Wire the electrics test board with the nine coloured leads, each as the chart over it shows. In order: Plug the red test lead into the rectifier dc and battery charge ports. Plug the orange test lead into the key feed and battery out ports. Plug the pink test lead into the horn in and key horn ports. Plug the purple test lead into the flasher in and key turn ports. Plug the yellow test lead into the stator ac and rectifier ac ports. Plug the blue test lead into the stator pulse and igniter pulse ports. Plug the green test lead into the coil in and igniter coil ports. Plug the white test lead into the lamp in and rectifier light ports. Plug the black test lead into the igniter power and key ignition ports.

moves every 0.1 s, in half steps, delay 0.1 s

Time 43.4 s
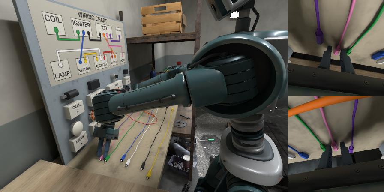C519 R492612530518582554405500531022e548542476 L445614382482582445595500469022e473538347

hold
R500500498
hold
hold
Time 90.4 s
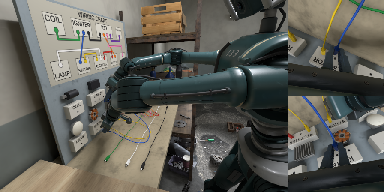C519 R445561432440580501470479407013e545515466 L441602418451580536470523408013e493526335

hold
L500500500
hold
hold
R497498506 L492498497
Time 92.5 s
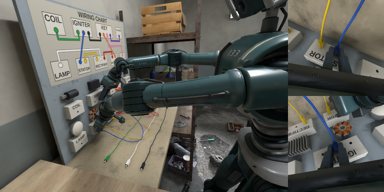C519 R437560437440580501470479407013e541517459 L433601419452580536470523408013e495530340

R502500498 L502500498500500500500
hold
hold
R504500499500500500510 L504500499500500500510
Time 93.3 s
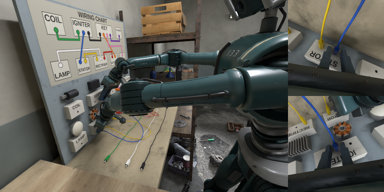C519 R438560436440580501470479407022e542516461 L433601419451579536470523408023e494529339

R506490501 L505492497e496486497
R518482503 L510484491500498500500
R536478516502506498500 L517474483498492500500
R555482535502512498487 L523472473496484499500
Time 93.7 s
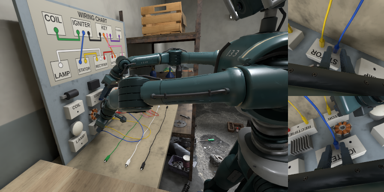C519 R441558437440580501470479407022e543515462 L435599418451580535471523407022e494527337

R567500558503520496500 L521480471496476499500
R574520577503526496486 L515492470494468497500
R575530583503528496500 L513500472495466495500
R575534585503528494500 L512502474494466497500e502492512
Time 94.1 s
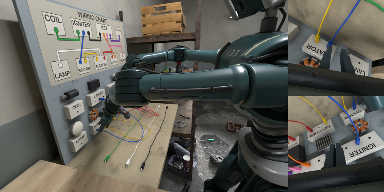C519 R455559450442581512455481413003e552512475 L439595411446581523490520403022e493522334

R573532583503528494500e553500547 L512502474494466497500e505492517
R573534583505528495500e554498543 L511502471494464497500e506494515
R571532585505528495500e552500539 L509502471496464497500e506494515
R571538585503528494500e551510535 L513506472494466497500e506504515
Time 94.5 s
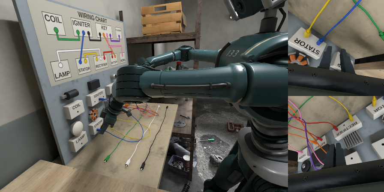C519 R471566468449582525438485423003e564512486 L441595406444583506515517403022e493520337

R569538586503530494500 L510502473494466497500e504500515
R567540584503530494500 L512504474494466497503
R565544586505528495500e545510524 L510504473494466497500
R563544587505528495500 L511502471494466497500
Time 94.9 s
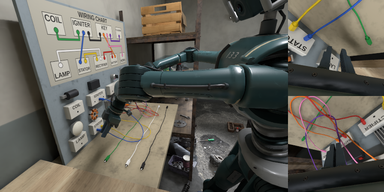C519 R485574486459583537422489438003e575516493 L444596400447584489539513409025e494521340

R561548587505530495500 L511502471494466497500
R560550589503530494500 L511506471494466497500
R558548589503530494500 L509504473494466497500
R557548586505528497500 L512502474494466497500
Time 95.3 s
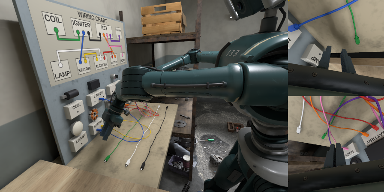C519 R500586507472583548409494458003e585519497 L446597393454584471564508423025e495522344

R557548586505530497500 L513502472494464497500
R556550588503530494500 L511504471494466497500
R552550590503528494500 L509504471494466497500
R538550587505526495500 L510502473494466497500
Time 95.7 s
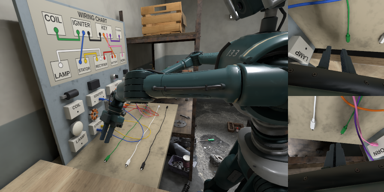C519 R510595524484583554403497476003e589523498 L448597388464584459579505439025e496524346

R497546581505522497500 L511506471494466497500
R453542565502516498500 L510514473494466497500
R431530525 L508526475496470499500
R435522489500502500521 L507534481496476499500
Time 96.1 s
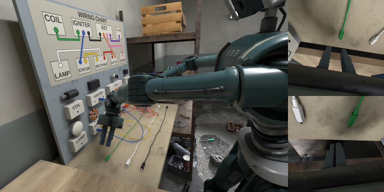C519 R507604540494582557400500491003e580529495 L450599382477583448592501461025e498528349

R456510472 L506532489498486500500
R478506472 L503526496
R493502483 L500514498500498500500
hold
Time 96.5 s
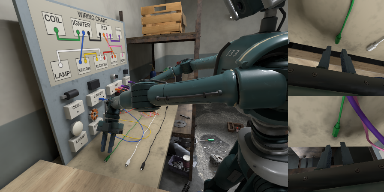C519 R500607535494582557400500491024e570532489 L451606380482582445595500469025e500534352

hold
hold
R498504500 L500504500
R498512498 L500512500
R497522491 L500520502
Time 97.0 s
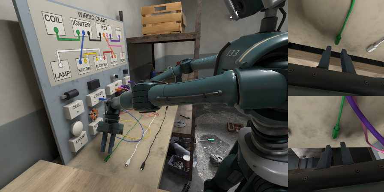C519 R499607534494582557400499491024e570533489 L451606380482582445595500469025e500534352

R496528485500498500500 L502524502
R494524477 L502526502
R492512472 L500524500
R492504476 L500520500
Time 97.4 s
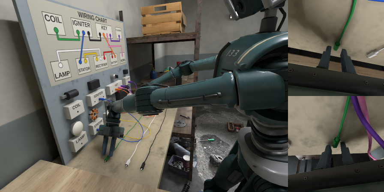C519 R498612530494582557401499490024e569535487 L452612380482582445595500469025e503539355

R494500485 L500514500
hold
hold
hold
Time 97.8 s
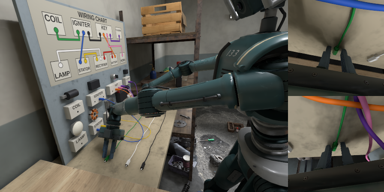C519 R497612528494582557401499490024e568535487 L452614380482582445595500469025e504540356

R500500500500500500476 L500500500500500500475
hold
hold
hold
hold
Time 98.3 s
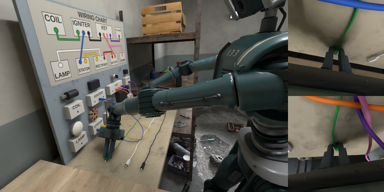C519 R497612528494582557401499490013e568535487 L452614380482582445595500469013e504540356

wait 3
R509496497 L500490502
R519490493 L503476505500502500500
R533480487 L518464501500508500500e469454465
R544474481e541470531 L535456496500514500500
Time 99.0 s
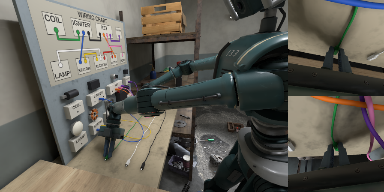C519 R499611527494582557401499490013e570534488 L452612381482582446595500469013e503538355

R555468477500498500500e553464533 L551460486500518500500
R563466474500496498500 L566470480500524500500
R569464473500490500500 L577476476498530500500
R580468471500480500500 L587480474498534498500
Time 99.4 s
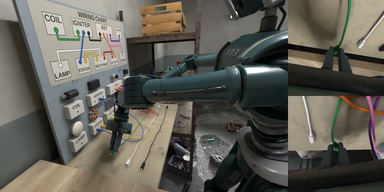C519 R510605522493582557401500488013e581527495 L462604379474582449590501456013e495526342

R586468468500472500500 L594476473500536498500
R591470466500468500500 L598474472500538500500
R591470466500468500500e570488507 L598474472498538500500e494468475
R589470466500466500500e626490498 L596476471498538500500e496470485
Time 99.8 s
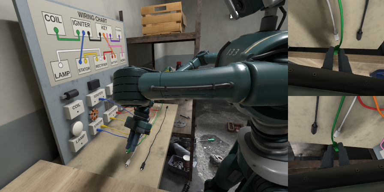C519 R531598515481582555405500467013e609520502 L484598373460582459572501431013e492518330

R587470466498466500500 L594476473498538500500e501476496
R573472463498468500500 L585476478498536500500
R542474456498472502500 L565478484500532500500
R503476448495476503500 L529480495500526500500
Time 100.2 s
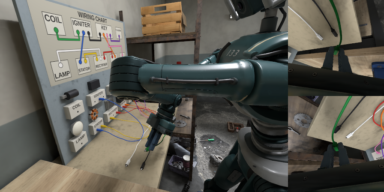C519 R547592506469582548416499446013e634521498 L503593368450582471551500414013e492514329

R469474442495480503500 L499480504500522498500
R438476435493482503500 L471478514500520498500
R420476430491484505500 L450476520500520500500
R414476429491486507500 L439474524500520500500e503466472
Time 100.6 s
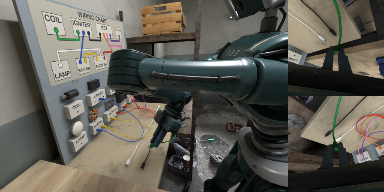C519 R539587493460583539425495434013e625520500 L501588369447582479537500407013e492509325

R412474429491486507500 L435472524500522500500e503464468
R414474429491484507500 L435470524502522500500
R415474427491484507500 L435470526502522500500
R415476427491484507500e408484491 L435468526502522502500
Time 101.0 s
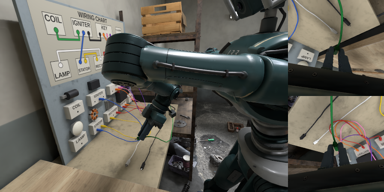C519 R523582480453583531431488428013e611519502 L490583373444582487523501403013e492504320

R414476429491486507500 L435468526500522502500
R414474429491486507500 L435470526500522500500e506478479
R415474427491484507500 L437470526502522500500
R414476429493484507500 L437470524502522500500
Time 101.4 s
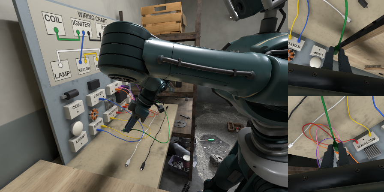C519 R502576463446582518441479422013e587515498 L474576380443582498505501400013e493499313

R416476429493484507500 L437470524500522500500
R416474429491486507500 L435470526500522500500
R416476429491486507500 L435472526502522500500
R414476429491484507500 L435472526502522500500e503494496
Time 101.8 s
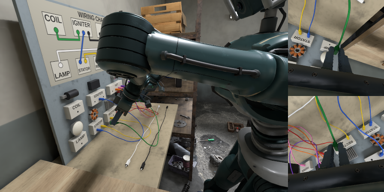C519 R486571450442581509450473418013e575514493 L462571384443582506491501400013e494498311

R414474429491484507500 L435474524502522500500
R414474429491486507500e437494451 L435476526500520502500
R414474429491486507500 L437480524500516502500
R412476433493486507500 L440486522500512500500
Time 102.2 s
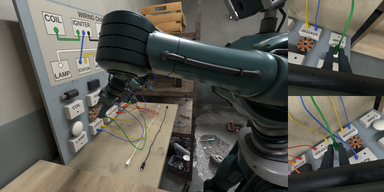C519 R468566434438578497461466415013e560514483 L448565389445582515476502403013e494498311

R412478443493486505500 L444492521500508500500
R414484466493490505500 L453496517
R423490487495494503500 L464496512502502500500
R445496503 L476498508
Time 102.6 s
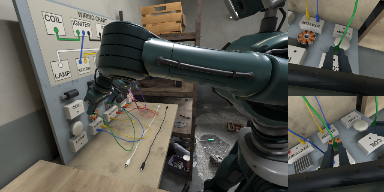C519 R449561422436576487470460413013e548515470 L436563393446582519470502405013e493501316

R465498506 L485500506
R485500506
hold
hold
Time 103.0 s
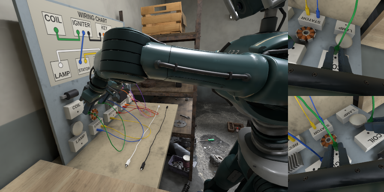C519 R441560423436575486471459413013e544517464 L432563395446582520470503405013e493502317

hold
hold
hold
hold
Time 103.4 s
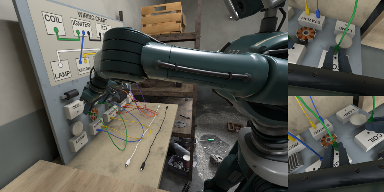C519 R441560423435575486471459413013e544517464 L432563395446582520470503405013e493502317

hold
hold
hold
hold
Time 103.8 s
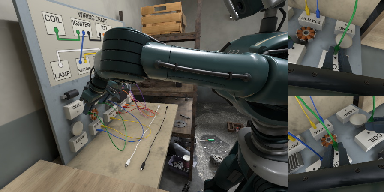C519 R441560423435575486471459413013e544517464 L432563395446582520470503405013e493502317

hold
hold
hold
hold
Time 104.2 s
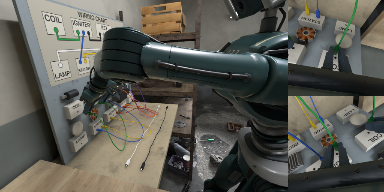C519 R441560423435575486471459413013e544517464 L432563395446582520470503405013e493502317

hold
R495500507 L492496497
R492498513 L485494495
R488498512 L482496497
R486498510 L484498501
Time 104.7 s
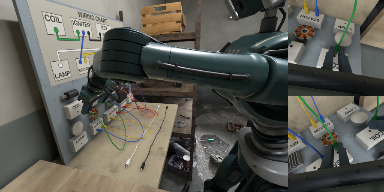C519 R440560425435575486471459413013e544517464 L430562394446582520470503405013e492502317

R485500508 L483498503e500500512
R483500507 L483498505e502496514
R478500509 L479498507500500502500e499504518
R476500510502500502500 L475498506e499508516
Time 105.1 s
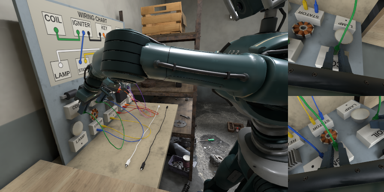C519 R436560426436576486471459413013e542518460 L427562395446582519470502405013e492503321

R471500514 L470498507501500504500
R467502517 L464498508
R469502515 L466498507
R475502514501504506500
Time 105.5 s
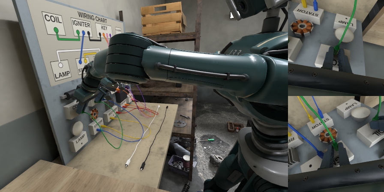C519 R435560427437576485472460413013e541519457 L425562395447583519469502405013e492505323

hold
hold
R486500510 L483498503
R493500505 L494498501
R500500502501502504500 L498498500501500504500
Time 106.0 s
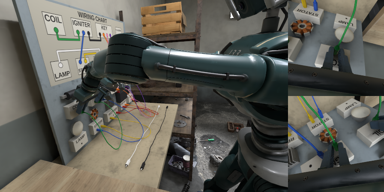C519 R435560427436576486472460413013e541519458 L425562395447582519469502405013e492504323

R502500500 L502500498
R502500498500500500500
L502498498500500500500
hold
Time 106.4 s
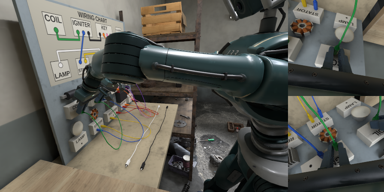C519 R435560427435575486472459413013e541518460 L425562395445581519469502405013e492504321

hold
R504500499500500500510 L504500499500500500510
R504500499500500500509 L504500499500500500509
R502498500 L502498500
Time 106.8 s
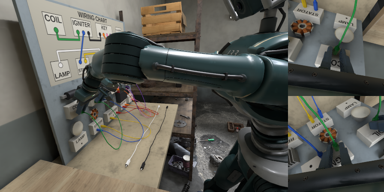C519 R435560427435575486472459413022e542518460 L426562395446582519469502405023e492504321

hold
R500498502 L500498500
R506492501 L507492497
R517484505500502500500 L513484494500498500500
